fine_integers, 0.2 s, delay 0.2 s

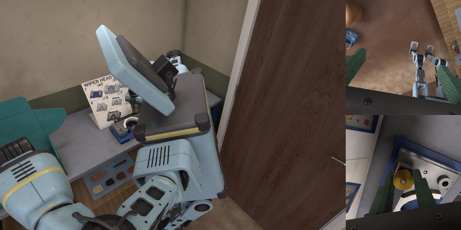R 281 -386 953, 0 0 -100, -97 23 0, 29. L 384 340 1185, 0 0 -100, 0 -100 0, 110. Base. Camera 31 620 1770, 1 -77 -64, -100 -4 3
28118,-38620,95276,19486,-24622,23,2897,38429,33995,118475,31414,5,1,11000,0,0,0

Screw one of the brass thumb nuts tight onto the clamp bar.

28127,-38617,95287,18969,-25022,23,3897,38443,33989,118454,31414,5,1,11000,0,1,0
